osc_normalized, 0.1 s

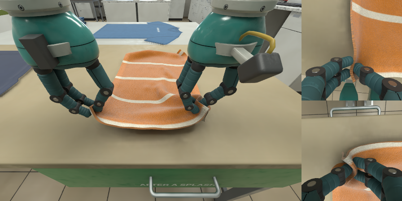R 360 -97 275, 4 0 -100, -1 100 0, 0, tips 0 -7 145, 12 9 146, -12 9 146. L 353 115 276, 3 -1 -100, 6 -100 1, 0, tips 0 10 147, 12 -5 148, -12 -8 149. Base. Head 0 43. Camera 191 0 438, 73 0 -68, 0 -100 0

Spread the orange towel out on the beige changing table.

[-0.049, 0.000, -0.059, -0.001, 0.010, 0.000, 1.00, 0.000, 0.000, 0.000, 0.000, 0.000, 0.000, 0.000, 0.000, 0.000, -0.050, 0.000, -0.053, 0.001, 0.017, 0.000, 1.00, 0.000, 0.000, 0.000, 0.000, 0.000, 0.000, 0.000, 0.000, 0.000, 0.000, 0.000, 0.000, 0.000, 0.000]
